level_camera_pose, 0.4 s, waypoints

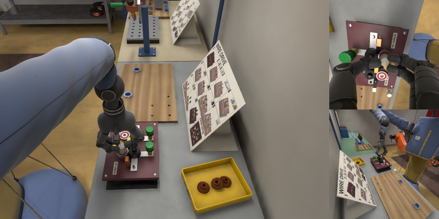R -142 627 444, 0 100 0, -99 0 -10, 13, tips 0 -18 158, 15 17 161, -15 17 161. Base. Camera 730, 0 71 71, 100 -1 0
R465657361500600500401500490013t500500500i500500500m500500500 B500500500

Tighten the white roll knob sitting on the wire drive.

R464657361499600500422500563000t500508496i500491495m500489495
